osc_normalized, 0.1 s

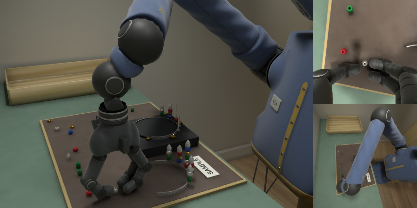R 717 234 801, 0 0 -100, -92 -39 0, 17, tips 0 -20 158, 15 19 160, -15 19 160. Base. Camera 767 856 1262, -20 -91 -37, -98 22 0

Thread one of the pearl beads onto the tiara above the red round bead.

[-0.001, -0.001, -0.018, 0.000, 0.000, 0.000, 0.92, 0.000, 0.000, 0.000, 0.000, 0.000, 0.000, 0.000, 0.000, 0.000, 0.000, 0.000, 0.000]
